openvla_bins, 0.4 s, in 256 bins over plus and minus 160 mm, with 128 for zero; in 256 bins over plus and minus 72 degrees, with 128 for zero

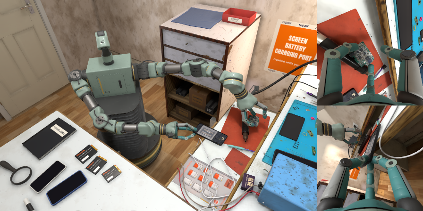R 187 135 1153, 98 4 -17, 9 74 67, 2, tips 0 -12 146, 6 5 145, -6 5 146. L 478 60 1077, 60 72 35, 69 -25 -67, 63, tips 0 36 146, 37 -18 146, -37 -19 147. Camera 891, -8 -73 -67

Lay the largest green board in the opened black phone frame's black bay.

128 128 128 128 128 128 1 128 128 128 128 128 128 128 128 128 67 147 115 130 136 139 87 128 128 128 128 128 128 128 128 128
